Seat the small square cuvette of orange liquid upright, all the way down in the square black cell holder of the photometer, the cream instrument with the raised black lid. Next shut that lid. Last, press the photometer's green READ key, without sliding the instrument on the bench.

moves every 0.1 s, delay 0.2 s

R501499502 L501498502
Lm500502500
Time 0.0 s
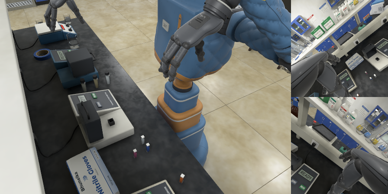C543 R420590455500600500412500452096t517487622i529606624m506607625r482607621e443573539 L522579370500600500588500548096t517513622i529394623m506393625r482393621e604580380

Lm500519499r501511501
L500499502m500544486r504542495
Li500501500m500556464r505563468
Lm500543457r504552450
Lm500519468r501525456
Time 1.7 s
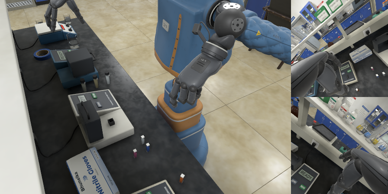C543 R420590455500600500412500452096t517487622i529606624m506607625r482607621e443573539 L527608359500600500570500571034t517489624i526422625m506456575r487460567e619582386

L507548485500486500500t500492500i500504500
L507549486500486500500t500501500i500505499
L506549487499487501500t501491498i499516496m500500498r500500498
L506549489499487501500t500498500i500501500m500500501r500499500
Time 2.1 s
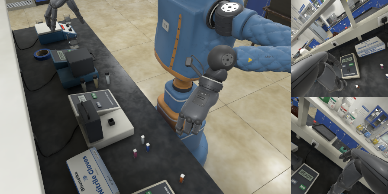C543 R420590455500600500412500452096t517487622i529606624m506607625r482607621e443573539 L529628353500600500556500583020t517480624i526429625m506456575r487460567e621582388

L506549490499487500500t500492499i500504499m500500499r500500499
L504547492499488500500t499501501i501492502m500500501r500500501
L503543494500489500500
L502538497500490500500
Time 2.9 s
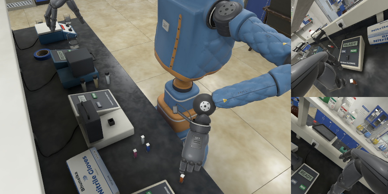C543 R420590454500600500412500452096t517487622i529606624m506607625r482607621e443573539 L532667346499600499526501597016t517477624i526431625m506456575r487460567e612589383

hold
L500499501
hold
hold
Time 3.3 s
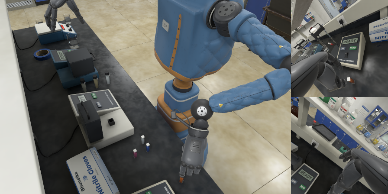C543 R420590455500600500412500452096t517487622i529606624m506607625r482607621e443573539 L532672346499600499522501597017t517477624i526431625m506456575r487460567e610591382

hold
hold
L501496502
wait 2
L500498502
hold
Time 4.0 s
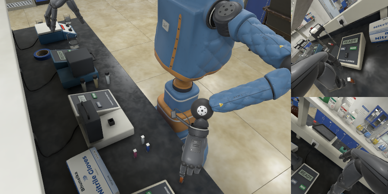C543 R420590455500600500412500452096t517487622i529606624m506607625r482607621e443573539 L532671346499600499522502597017t517477624i526431625m506456575r487460567e610591382

L500500502t500497500i500502500
L501509501500501500500t500494500i499505500
L501520500t500494500
L501526500499501499500t500495500i499505500
L501527500t500496500i499505500
L501521501500501500500t500496500i500505500e490507497
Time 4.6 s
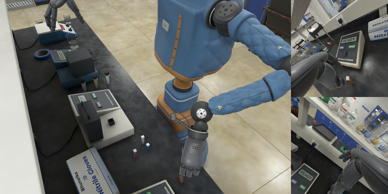C543 R420590455500600500412500452096t517487622i529606624m506607625r482607621e443573539 L532676346499600499523501597010t517472624i525435625m506456575r487460567e609592382

L501514501t500496500i500505500e490504497
L500506501t500495500i500505500e493503498
Lt500495500i500505500
R500498502 Lt501497499i500503499
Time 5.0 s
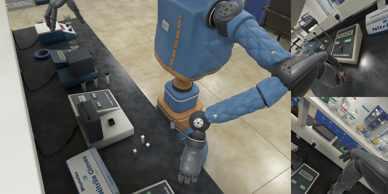C543 R420590454500600500412500452096t517487622i529606624m506607625r482607621e443573539 L532686345499600499525502597003t517467624i525440625m506456575r487460567e605595381

Lt501493498i499507497m500500498r500500498
L501499501t502489496i499511495m500500497r500500497
Li499511495
L500497501t502488496i499512496m500500497r500500497
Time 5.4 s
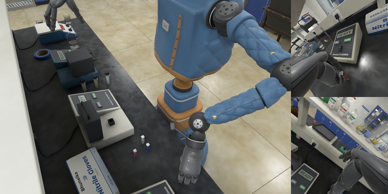C543 R420590455500600500412500452096t517487622i529606624m506607625r482607621e443573539 L532687345499600499524502597000t516466624i524442625m506456574r487460566e604596380

L500489502m500500497r500500497
L500479502m500500497r500500497
L498468503500502500500m500500497r500500497
L495460507500503500500
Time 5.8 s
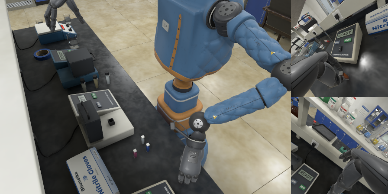C543 R420590454500600500412500452096t517487622i529606624m506607625r482607621e443573539 L532684345499600499525501597000t515465623i524443625m506456570r487460562e606594381

L485459516500504500500i499512495m500500497r500499497
L474465526500505500500
L465478533500506500500t504489497m500500497r500499498
L461489536500506500500
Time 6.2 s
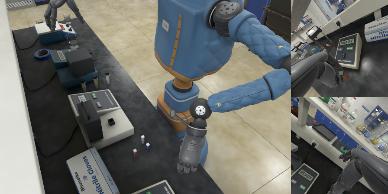C543 R420590455500600500412500452096t517487622i529606624m506607625r482607621e443573539 L529670349499600499528502596000t515465623i524443625m506456567r487460559e609591382

L460496537500506500500
L460498538500506500500m500499499r500499499
L461499539500506500500
L461499539500506500500e457514497
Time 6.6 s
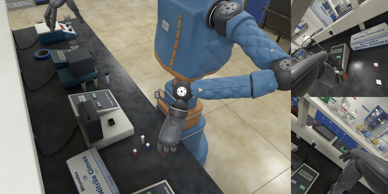C543 R420590454500600500412500452096t517487622i529606624m506607625r482607621e443573539 L510664365499600499538502592000t516465623i524443625m506456564r487459557e594597378

L460499539500507500500e454511499
L460499538500506500500
L461499538500506500500
L460499538500506501500
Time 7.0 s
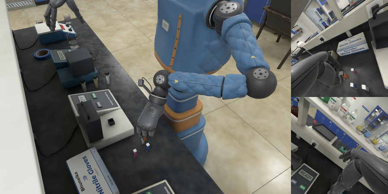C543 R420590455500600500412500452096t517487622i529606624m506607625r482607621e443573539 L493665382499600499547501588000t516465623i524443625m506455564r487458557e575602378

L460499538500506501500e453509511
L460500537500506500500
L462500532500506500500
L465502526500505500500
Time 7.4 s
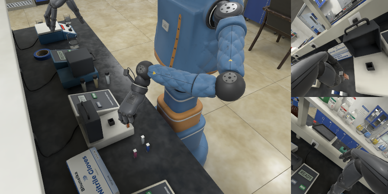C543 R420590455500600500412500452096t517487622i529606624m506607625r482607621e444573539 L477665396499600499553501585000t516465623i524443625m506455564r486458557e560606381

L472503515500504501500
L480504505
L491503500
L498500500500501500500
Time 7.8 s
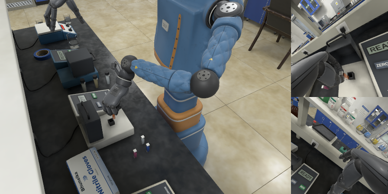C543 R420590455500600500412500452096t517487622i529606624m506607625r482607621e443573539 L460667407499600499560501580000t516465623i524443625m506455564r487458557e544610388

hold
hold
hold
hold
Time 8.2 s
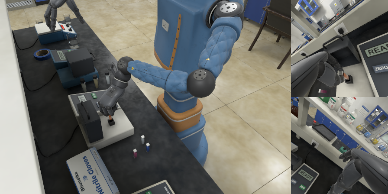C543 R420590455500600500412500452096t517487622i529606624m506607625r482607621e443573539 L459667407499600499561501579000t516465623i524443625m506455564r486458557e543610388

hold
L501499501
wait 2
L501499501
L502500501
L503502501499500501500
L503503500
L502503499
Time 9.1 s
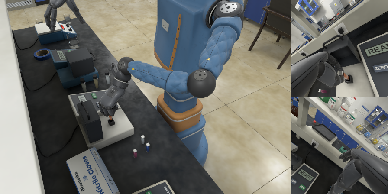C543 R420590455500600500412500452096t517487622i529606624m506607625r482607621e443573539 L459668407499600499561501579000t516465623i524443625m506455564r486458557e543610388

L501504500e498499501
L500504501
L500503502t504488496r500499500
L501504502
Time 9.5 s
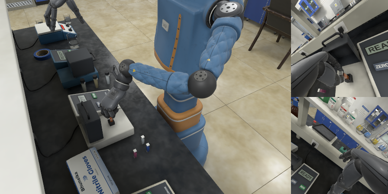C543 R420590455500600500412500452096t517487622i529606624m506607625r482607621e443573539 L459670406498600499561502579000t516465623i524443625m506455564r487458557e544610388

L501505501
L501505501
L501504501
L501503501
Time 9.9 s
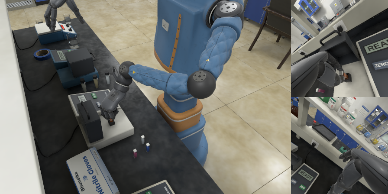C543 R420590455500600500412500452096t517487622i529606624m506607625r482607621e443573539 L460673407498600499561502579000t516465623i524443625m506455564r486457557e544611388

L501502501
hold
hold
L501499500
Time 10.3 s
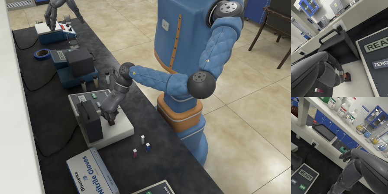C543 R420590455500600500412500452096t517487622i529606624m506607625r482607621e443573539 L459674407498600499561503579000t516465623i524443625m506455564r486457557e544612389

hold
hold
L501499501
hold
hold
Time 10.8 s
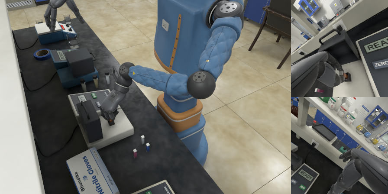C543 R420590455500600500412500452096t517487622i529606624m506607625r482607621e443573539 L459673407498600499561502579000t516465623i524443625m506455564r486457557e544612389

hold
Lt502494498i499506498
L501498501t499500500i500501500
Lt500501500i500499500
